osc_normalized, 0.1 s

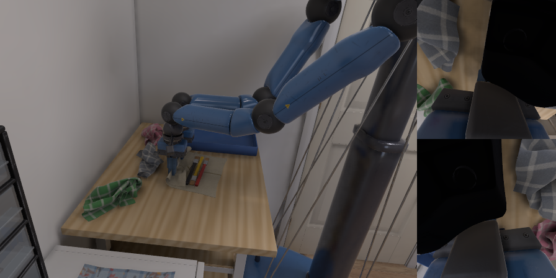R 552 -136 29, 0 0 -100, 99 -16 0, 2. L 573 -20 30, 0 1 -100, -99 16 0, 2. Base. Camera 480 828 583, -3 -90 -44, -100 0 6

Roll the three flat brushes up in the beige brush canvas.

[0.008, -0.002, -0.015, 0.000, 0.000, 0.000, 1.00, 0.010, -0.002, -0.018, 0.000, 0.000, 0.000, 0.98, 0.000, 0.000, 0.000]
